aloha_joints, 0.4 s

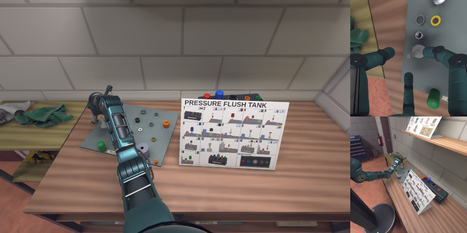R joints -27 49 69 26 -52 156, 670 369 116, 34 38 -86, -58 -64 -51, 56, tips 0 -36 153, 32 18 152, -32 18 153. Torso joints 583. Base. Camera 111 0 651, 71 0 -70, 0 -100 0
[-0.464, 0.850, 1.203, 0.456, -0.901, 2.714, 0.38, 0.000, -0.036, 0.153, 0.032, 0.018, 0.152, -0.032, 0.018, 0.153, 0.583, 0.000, 0.000, 0.000]

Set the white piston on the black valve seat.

[-0.481, 0.877, 0.897, 0.576, -0.651, 2.538, 0.38, 0.000, -0.036, 0.153, 0.032, 0.019, 0.152, -0.032, 0.018, 0.153, 0.583, 0.000, 0.000, 0.000]
